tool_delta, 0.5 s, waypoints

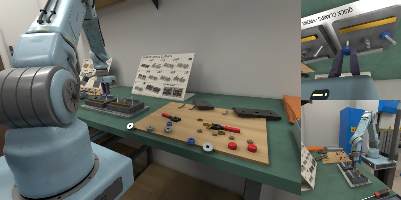R -259 179 836, 0 100 0, -83 1 56, 19. Base. Camera 267, -2 28 96, 100 6 0

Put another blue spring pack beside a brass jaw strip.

R500499535499499500494 B500500500
